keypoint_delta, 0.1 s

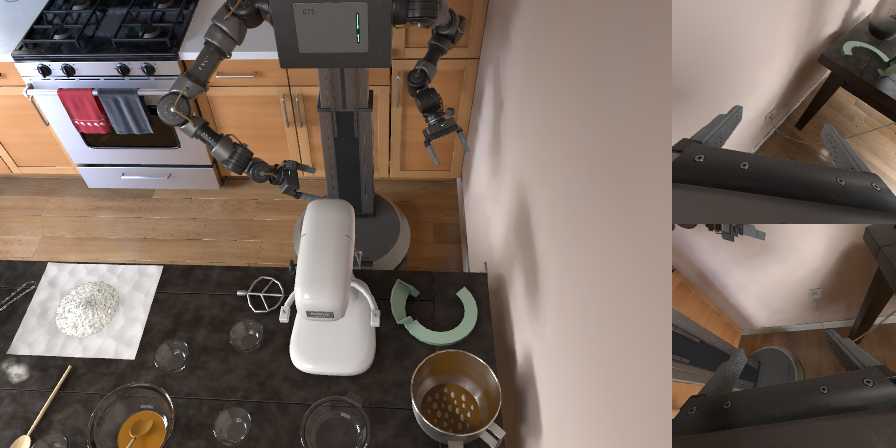R -165 1428 1299, 82 56 16, 14 8 -99, 110. L 310 1428 1406, 37 58 -72, -89 1 -45, 110. Base. Camera 1547, -5 78 62, 100 6 0

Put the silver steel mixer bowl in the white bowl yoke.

R500500500 L500500500 B496500435
